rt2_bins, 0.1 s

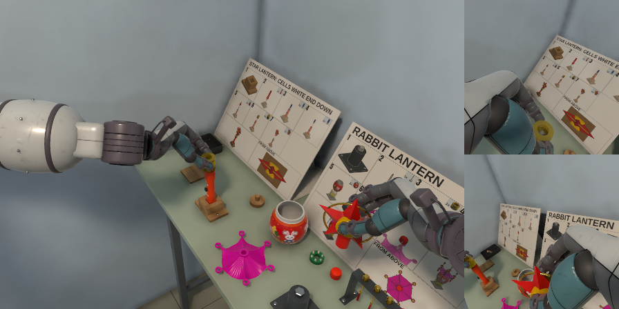R 660 -254 272, -2 71 -71, 100 3 0, 28, tips 21 32 153, 30 80 155, 6 80 154. L 764 128 191, 42 -56 -72, -80 -60 0, 18, tips 21 -30 153, 23 -83 155, 9 -55 78. Base. Camera 156 -290 770, 69 39 -61, 49 -87 0

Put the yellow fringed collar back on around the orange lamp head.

0 128 128 128 128 128 128 228 128 128 128 128 128 128 128 128 128 128 128 128 128 128 128 249 128 128 128 128 128 128 128 128 128 128 128 128
